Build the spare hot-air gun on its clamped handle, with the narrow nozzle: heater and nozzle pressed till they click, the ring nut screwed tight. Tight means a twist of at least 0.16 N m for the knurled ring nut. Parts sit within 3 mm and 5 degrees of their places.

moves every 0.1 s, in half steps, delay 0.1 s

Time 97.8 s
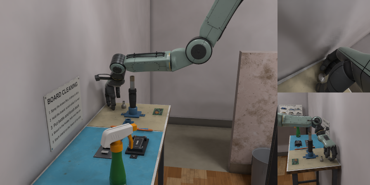C517 R463610550500600500471500596034t519529649i531582650m508582650r487548580e557537501

Ri500495500m500495500
Rt500505500i500495500m500495500
R500502502500500500500t500506500i500494500m500495500
Rt500507500i500495500m500495500
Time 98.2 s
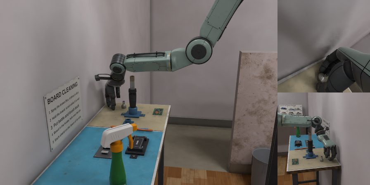C517 R463610549500600500471501596025t519532649i531576650m508576650r487548580e557537501

Rt500507499i500495500m500495500
Rt500508499i500494500m500495500
Rt500508499i500495500m500495500
Rt500504499i500499499m500499499
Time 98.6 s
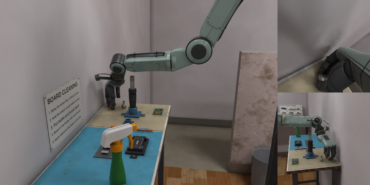C517 R463610549500600500471500596018t519534650i531571651m508571651r487548580e557537501

Rt501508498i499499499m500498499r500500498
Rt501509497i499498498m500498498r500500496
R500500502t501510498i499497499m500497499
R500486502i499496499m500496499r500500496
